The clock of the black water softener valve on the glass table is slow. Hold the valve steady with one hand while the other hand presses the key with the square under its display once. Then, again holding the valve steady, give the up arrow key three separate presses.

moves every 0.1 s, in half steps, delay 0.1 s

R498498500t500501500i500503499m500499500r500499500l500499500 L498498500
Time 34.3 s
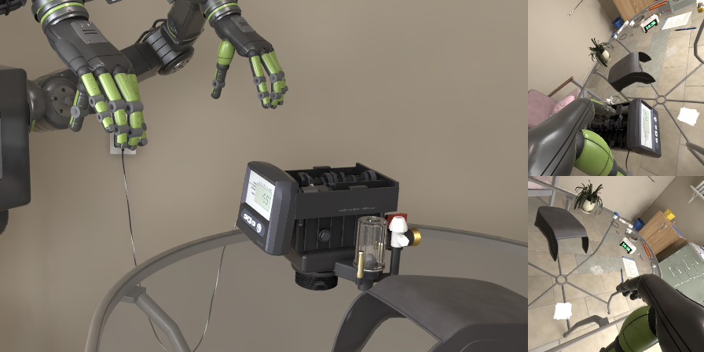C514 R455544490501600500578499437096t515488623i521606624m504606625r487607622l472604602e381519455 L496546579500600500422500563096t515512623i521394624m504394625r487393622l472396602e456535656

Rt502511502i501508497m500485501r500491501l500490505
Rt503513501i502506497m500484501r499484503l497486506
Rt503515501i502506497m499487502r497484502l496486506
Ri502506497m499484499r497484501l497485504
Rm500484498r499484500l498485503
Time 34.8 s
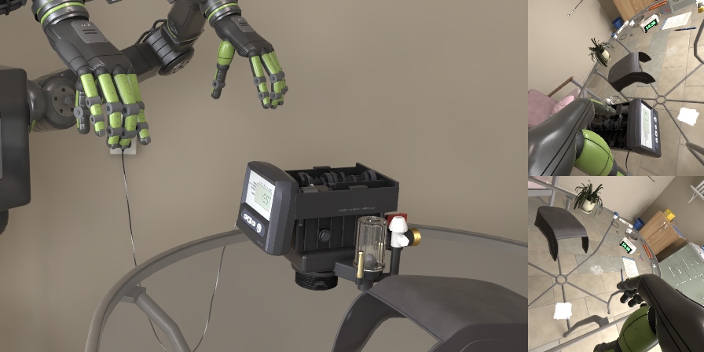C514 R455544490501600500578499437081t518504625i523610622m503590627r485590624l468589609e381519455 L496546579500600500422500563096t515512623i521394624m504394625r487393622l472396602e456535656

Ri501507497m501485497r500484499l500485502 L498498498
Ri500506497m501485496r501485498l502486501
Ri500506497m501486495r502485497l504487500
Ri500506496m501486494r502485496l505487499
Ri500506496m501487493r502486495l505487498
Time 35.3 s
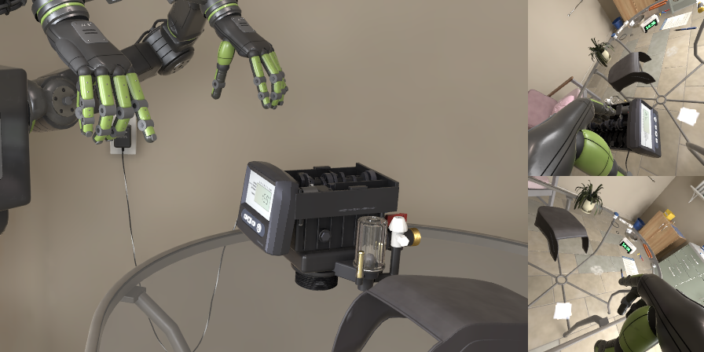C514 R455544490501600500578499437070t518506625i524619618m504563621r486564622l470565612e382519455 L496546579500600500422500563096t515512623i521394624m504394625r487393622l472396602e456535656

Ri501506496m500487493r502486494l505488497
Rm500488492r502487493l505488496
Ri501506496m500489491r502488492l505488495
Ri500506496m500490491r502488491l504489494
R496498498i500506496m500491490r501489491l504489493
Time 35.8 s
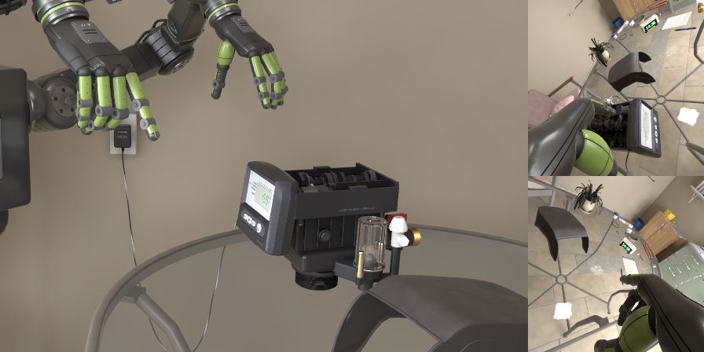C514 R455544490501600500578499437062t518507625i524624615m505543608r490542611l478545606e382519455 L496546579500600500422500563096t515512623i521394624m504394625r487393622l472396602e456535656

Ri500506496m500491490r501490490l504490493
R496498498i501505495m500492489r501491490l504492493
R496498498i501505496m500493489r501492489l504495494
Ri501505495m501494488r501492489l503497496
Ri500505495m501496490r501494490l503498496
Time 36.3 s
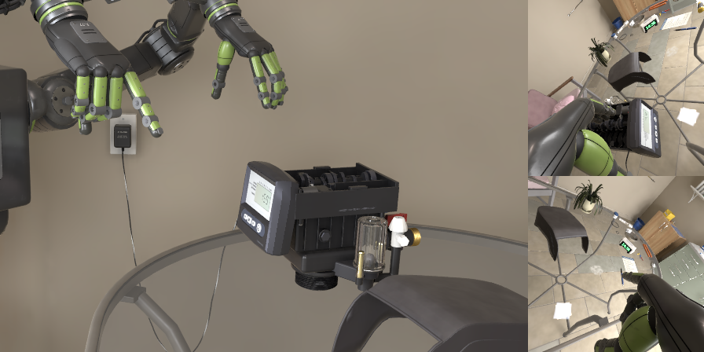C514 R455544490501600500578499437059t518507625i525632609m505530590r491527595l481531595e381519455 L496546579500600500422500563096t515512623i521394624m504394625r487393622l472396602e456535656

Ri500505495m500499493r501497492l503499496
Rm500501495r500499494 Lr500503501
Ri501505495m500501496r500500494l503500497 Li501500500m501500500r500525500l501510505
Ri501505496m500502496r500500495l503500496 Li502500500m502500500r501555484l504540505
Rm500502496r500500495 Li502500500r502558458l507562483
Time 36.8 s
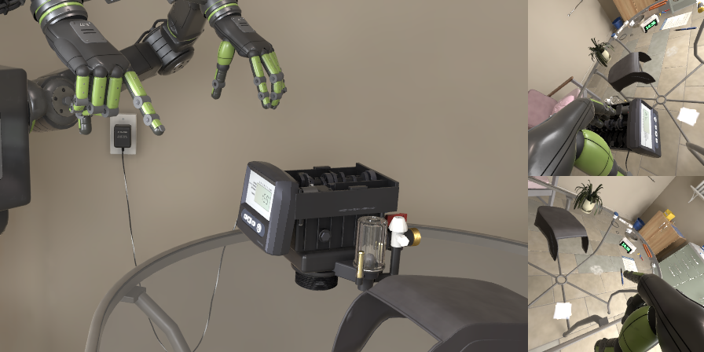C514 R454544490501600500578499437060t518507625i525634607m506529579r492524584l482528589e381519455 L496546579500600500422500563096t515512623i522395624m505394625r487411623l472403606e456535656

Ri500502498m500502496r500500495l503500496 Lr502536447l506550456
Ri500499501m500502496r500501495l502500496 Ll503522457
Rm500502496r499501495l502500496 Ll500501478
Rm500502496r499501495l502500496 Lr500499497l501500494
R498502502500498498500m500503496r499501496l503500496 L498498498500498500500t500494501i500509501m500507500r500500499l500500496
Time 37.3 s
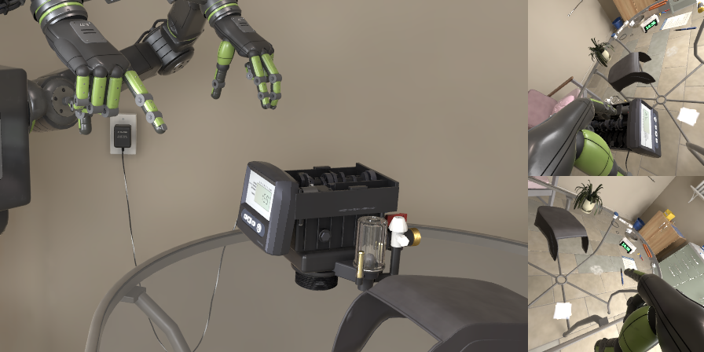C514 R454544490501600500578499437063t518507625i526637605m506532572r492525576l482527582e381519455 L496546579500600500422500563096t515512623i523394624m506394625r490460567l478461564e456535656

R497514516502492496500m500503497r500502496l503500496 L504506496500490498500t500488501i500515501m500512500
R498530530506484494500m500503497r500502496l503500496 L510516493500482496500t500486501i501513500m500512500
R502546544509476490500m500503497r500502496l502500496 L515524489500474496500t500487500i501509500m500512500
R503558554511470489500m500503497r499502496l502501496 L519528487500470496500t500494500m500505500
R505564558513468489500m500503497r499502497l502501496 L519528489498468496500t500496500i500503500m500505500
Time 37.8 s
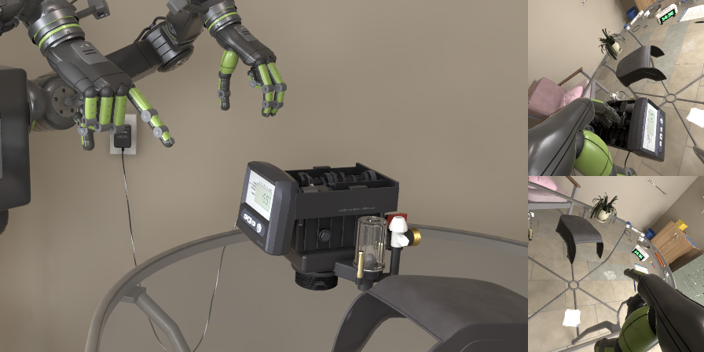C514 R455553498506600504586497449065t518507625i526636605m506537567r492528569l482527576e382524452 L499550577502600500413502550070t515495624i524412625m506410625r490460566l478461560e456533656

R507566560511470489500r499503497l502501496 L517526491498466496500t500496500i500502500m500501500r500500499l501500499
R511568561511470487500r499503497l502501496 L515524491498466494500t500490500i499505500m500504500r500500498l501499498
R513570561511470487500r499503497l502501496 L513524491500468494500t500499500i499500500m500501500r501500500l501500500
R513572559511470489500r499503497l501501496 L511520491500468494500t500503500i500499500r500500501
R515572559511472489500r499503497l501501496 L511518491498466494500r500500501l500500501
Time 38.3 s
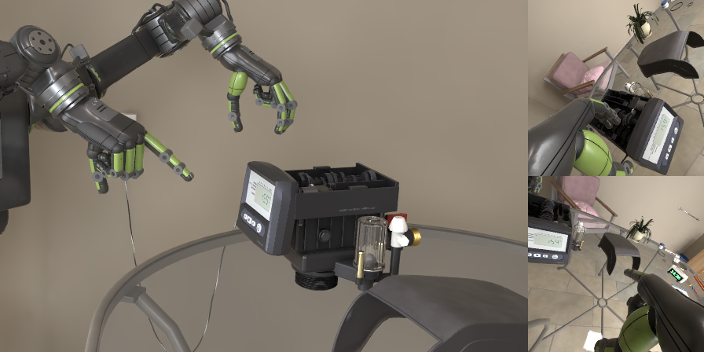C514 R459572515514598517596490475067t518507625i526636605m506540564r491532563l482528570e386538449 L505558575507600501402506520060t515489624i523415625m506413625r490460566l479461559e455526653

R519570557511474489500r500503497l501501496 L508518492498466496500
R521572557511472491500r500503497l501502496 L506516494500466496500
R521572555511474491500r500503498l501502496 L504514496500466496500
R521572553509476488500l501502497 L502512496498468494500
R523572553509476488500l500502497 L502512496498468494500
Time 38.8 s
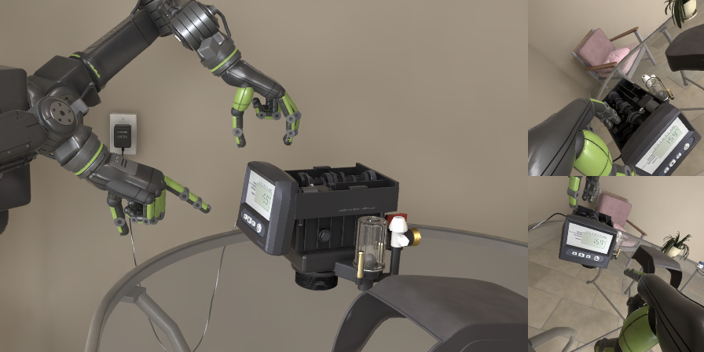C514 R465592532517594529599483499067t518507625i526636605m506540564r491537559l482530564e392556451 L507563573510599503401511488064t515493624i524414625m506413625r490460566l479461560e456514644

R525568549509476490500l500502497 L500510498500468496500
R522554539506482492500l500502497 L500506498500474498500
R515538527504488494500l500502497 L498502498500482498500
R505518512l500502497 L498500500500490498500
R500504504502500498500l500502497
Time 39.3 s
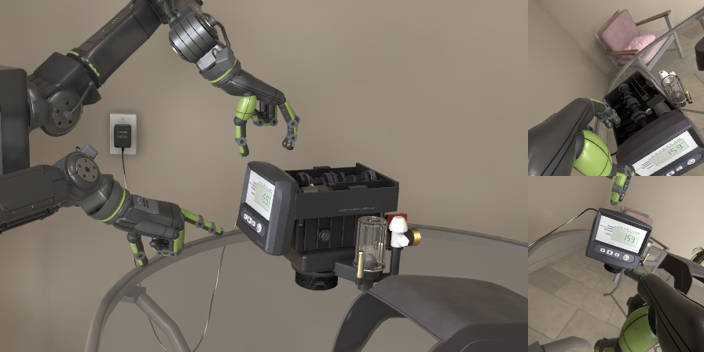C514 R470607543517591537596476515067t518507625i526636605m506540564r491538559l480533560e396570456 L508565573513599505407514465064t515493624i524414625m506413625r490460566l479461560e457507634

Rl500502497 L496496500
Rl500502497
R498498498l500503498
Rl500502498
L496496500
hold
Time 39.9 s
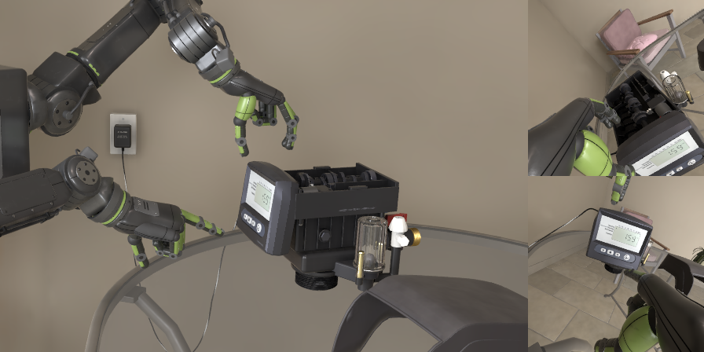C514 R471607543517591538596475515067t518507625i526636605m506540564r491538559l479537555e396571457 L508565573513599505407514465064t515493624i524414625m506413625r490460566l479461560e457506634

L496496500
hold
hold
Rt500499500 L498500498t500498500i500501500m501501500
R498496504t500497500i500501499 L498512498t500495500i500505500m501505500
R499496510 L498524496t500495500m500505500
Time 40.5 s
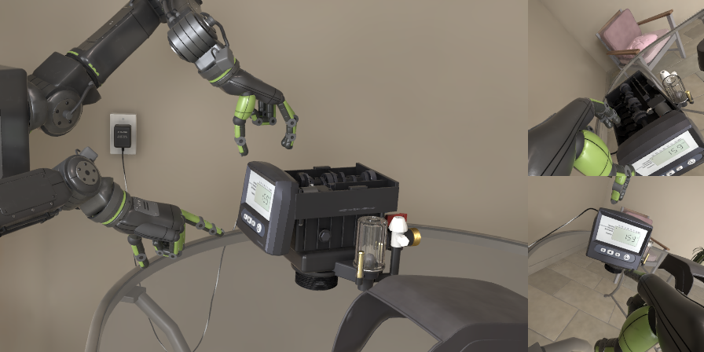C514 R470607543517591538596476515067t518506625i526636605m506540564r491538559l479537554e396571457 L508565573513599505407514465064t515493624i524414625m506413625r490460566l479461560e457506634

R501494516 L498534496t500495500i500505500m500505500
R501494520 L498538498t500496500i500505500m500505500
R503494520i500499500 L498538498t500496500i500505500m500505500
R503496520 L498536498t500496500i500505500m500505500
R503496520i500499501 L498528500t500496500i500505500m500505500
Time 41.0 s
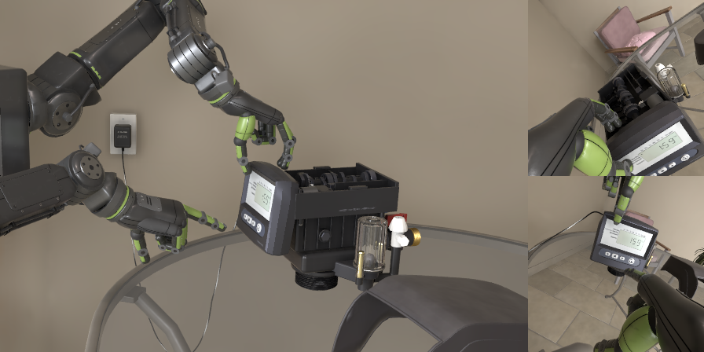C514 R471606547517591538596476515070t518504625i526637605m506540564r491538559l479537554e399571460 L508575572513599505407514465049t515486624i524422625m506421625r490460566l479461560e460508632

R503494520 L496518500t500496500i500505500m500505500
R505494518 L494512500500502502500t500496500i500501500m499500500
R505496518 Lt500501500m500501500
R507496518 Lt500494499i499505499m500504499r500500499l500500499
R509496519 L496500500t500488498i499509499m500508498r500500497l500500497
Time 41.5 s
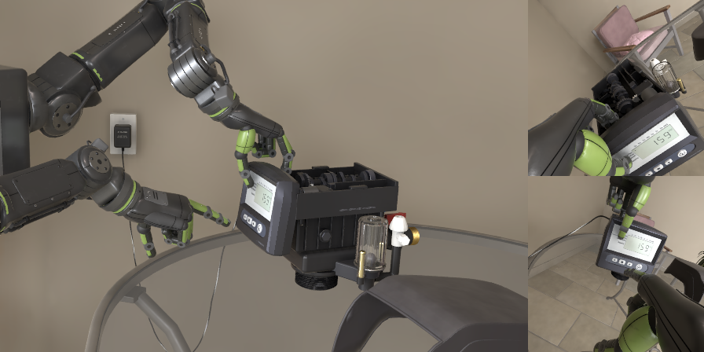C514 R473605553517591538596476515069t518504625i526636605m506540564r491538559l479537554e402571464 L508579572513599505407514465044t515482625i524423626m506423626r490460566l479461560e462509631

R511496515 Lt501483497i499511498m500510497l501500497
R511498513 Lr500500497
R510498509 Lt501483497i499511498r500500497l501499497
R508498504
Lr500500497l500500498
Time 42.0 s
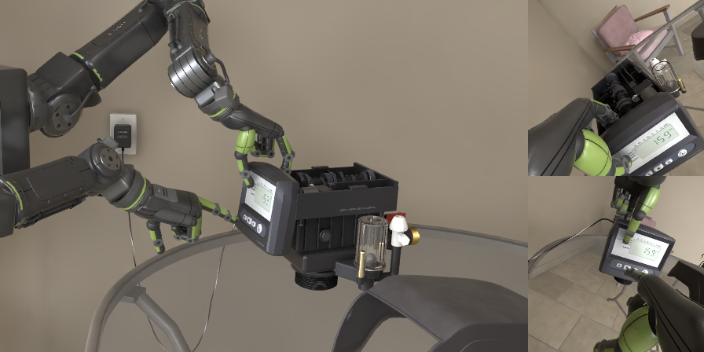C514 R476605557517591538596476515069t518504625i526636605m506540564r491538559l479537554e405571468 L508579572513599505407514466041t516481624i524425625m507425625r490460562l479461556e462510631

Lr500499497l500500498
R498498500
Lr500499498l500499498
hold
Lr500499498l500499498
hold
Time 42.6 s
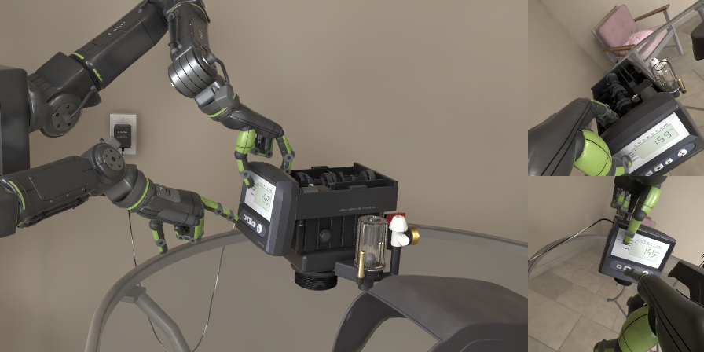C514 R477605557517591538596476515069t518504625i526636605m506540564r491538559l479537554e405571469 L508579572513599505407514465041t516481624i524425625m507425625r490459557l478459552e462510631

R504500500
R510504499 Lr499499499l500499500
R514504501
R516500505
R512500507
R504498504
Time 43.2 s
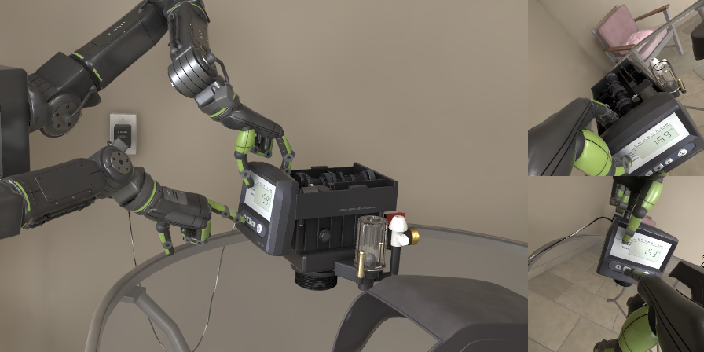C514 R480606557517591538596476515069t518504625i526636606m506540564r491538559l479537554e406571471 L508579572513599505407514465041t516481624i524425625m507425625r490458556l478458551e462510631

R494498498i500502498
R484498493i501502497
R483496487
R487496483i500501500
R499496478i500498502
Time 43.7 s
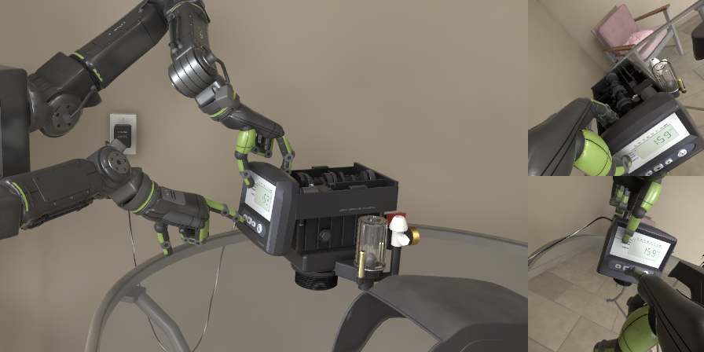C514 R479606557518591538596475515069t518504625i526637604m506540564r491538559l479537554e406571469 L508579572513599505407514465041t515480624i524424625m507425625r490457556l478458551e462510631

R507498476i500498502
R505498482i500499501
hold
hold
hold
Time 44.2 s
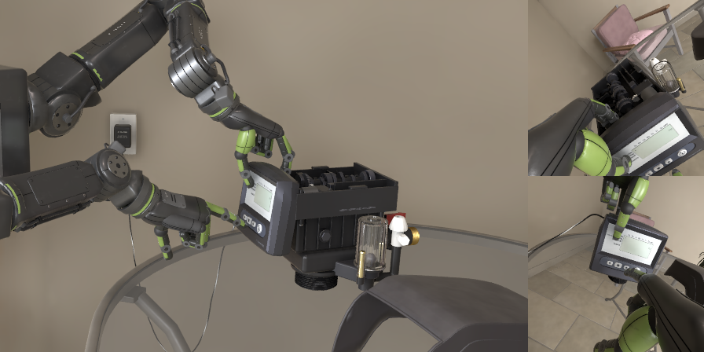C514 R480606552517591538596476515069t518504625i526636605m506540564r491538559l479537554e404570466 L508579572513599505407514465041t516480624i524424625m507425625r490457556l478458551e462510631

hold
R500498502
R510498505
R518500507
R514500505
R506500502
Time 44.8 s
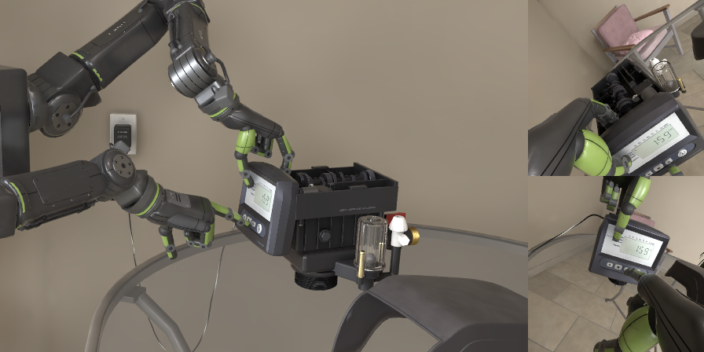C514 R482606553517591538596476515069t518504625i526636605m506540564r491538559l479537554e405570468 L508579572513599505407514466041t516480624i524424625m507425625r490458556l478458551e462510631

R494498498i500501499
R482498495i499503498
R482496493i499503497
R488496495i500501500
R502498502i500499501
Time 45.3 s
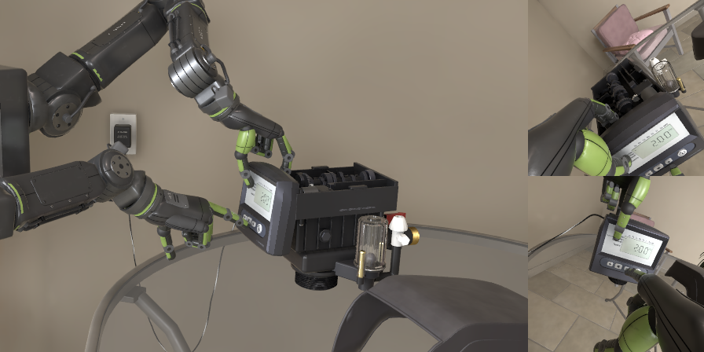C514 R481606552518591538596475515070t518504625i525637604m506540564r491538559l479537554e404570467 L508579572513599505407514465041t516480624i524424625m507425625r490457556l478458551e462510631

R514500507
R514500507i501502498 Lt500484496m499509498r500499500
R506498502i501503498
R492496498
R484496493
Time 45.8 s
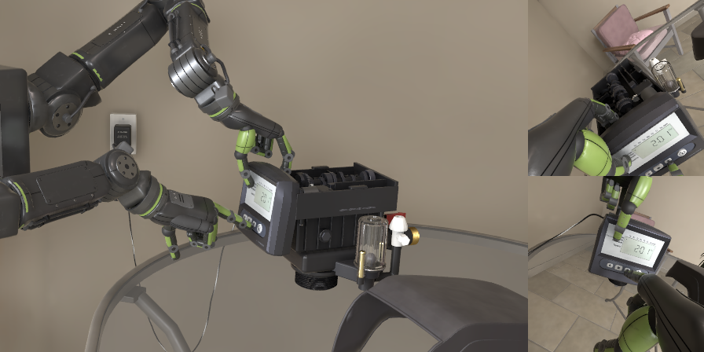C514 R483606553517591538596476515069t518504625i525635606m506540564r491538559l479537554e406570469 L508579572513599505407514466041t515480624i524424625m506425625r490457556l478458551e462510631

R482496493
R488496497
R502498502
R516500507
R514500507
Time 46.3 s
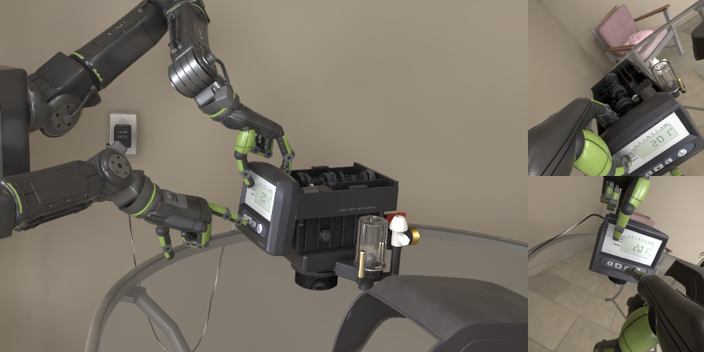C514 R481606552517591538596475515070t518504625i526637604m506540564r491538559l479537554e405570467 L508579572513599505407514466041t515480624i524424625m506425625r490457556l478458551e462510631

R506498502
R494498498
R484498495
R482496495
R486496495
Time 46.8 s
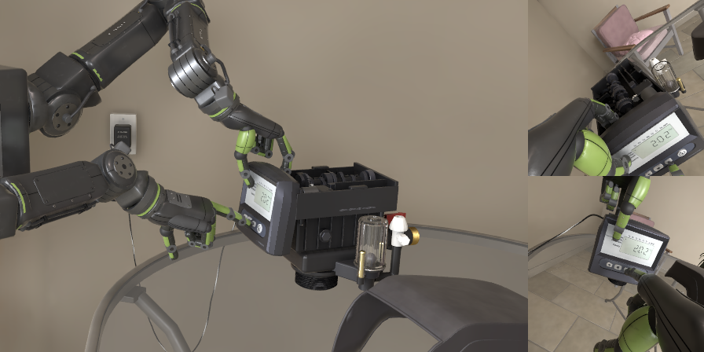C514 R482606553518591538596475515070t518504625i526637604m506540564r491538559l479537554e405570468 L508579572513599505407514466041t515480624i524424625m506425625r490457556l478458551e462510631

hold
hold
R496498500
hold
R496498498 Lt499488498i499508499m500507499
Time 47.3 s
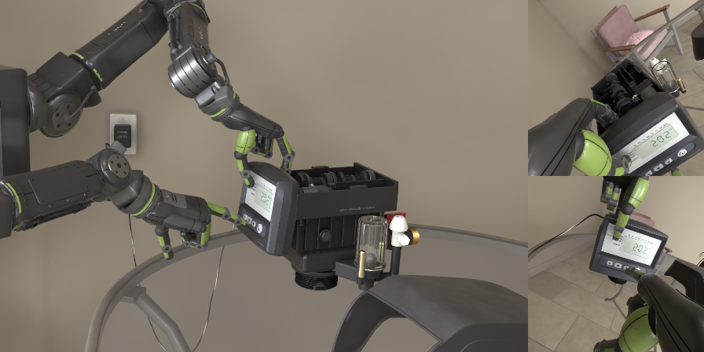C514 R480606552517591538596476515070t518504625i526637604m506540564r491538559l479537554e404570467 L508579572513599505407514466041t515480624i524424625m506425625r490457556l478458551e462510631

R484496493 Lt500496500i500503500m500502500
R471494486 L496496500t500501500i500499500m500499500
R463490476 L496490500t500503500i500497500m500497500
R460484466 L496482500t500505500i500495500m500495500
R462478458 L496460500t500517500i500484499m500484499r500502503l501502503
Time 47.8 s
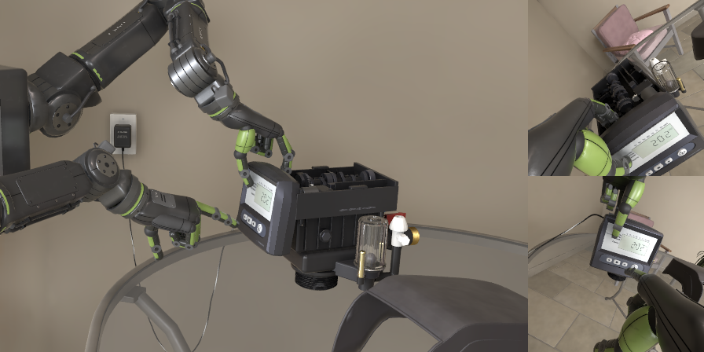C514 R475605549518591538596475515070t518504625i526637604m506540564r491538559l479537554e401570462 L508579572512599505407514466045t515482624i524422626m506422626r490457556l478458551e462509631

R466476456 L496440498t500523500i500475499m500475499r500501503l500501503
R472474454 L494424496t500522500i500479499m500477500r500502506l500501504
R478472453 L488414495t500515499m500487500
R483470451 L476412493r500500502
R484470453 L467420488t500503499i500499500r500500502l500500502
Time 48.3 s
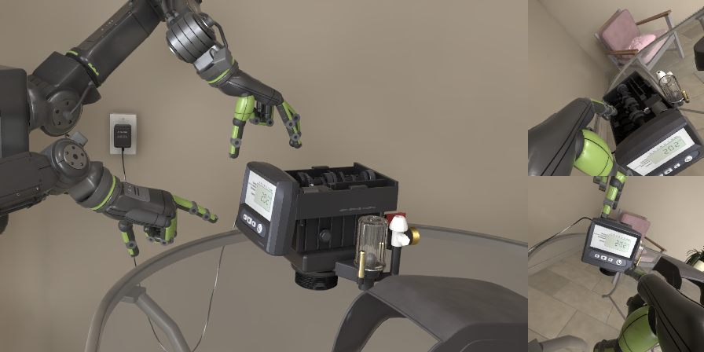C514 R467599537518591538596475515070t518504625i526637604m506540564r491538559l479537554e391565451 L507563571513599505407514466096t515509624i524395624m506395626r490459562l478460555e456505633

R488474461 L463442486r500500502e480480495
R494480472 L465464486
R497490486 L478484493r500500502l501500501
R498496496
L498498500l501500501
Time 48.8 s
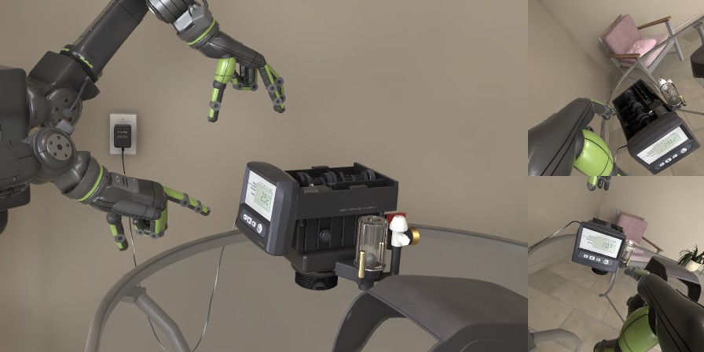C514 R465593528518591538596475515070t518504625i526637604m506540564r491538559l479537554e385560446 L499550568513599505407514466096t515512623i524395625m506394625r490459564l478460558e451500632

Ll500501501
R498498500
hold
Ll501501501
hold
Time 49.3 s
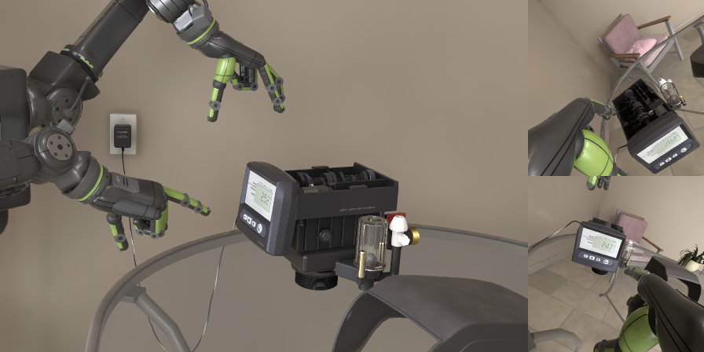C514 R465594528517591538596475515070t518504625i526637604m506540564r491538559l479537554e385560446 L499550568513599505407514466096t515512623i524395625m506394625r490459565l478461559e451500632

hold
hold
hold
hold
hold
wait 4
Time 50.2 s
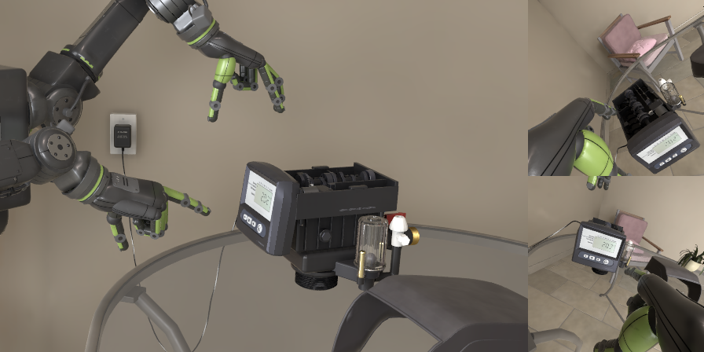C514 R465594528517591538596475515070t518504625i526637604m506540564r491538559l479537554e385560446 L499550568513599505407514466096t515512623i524395625m506394625r490459566l479461560e451500632

done
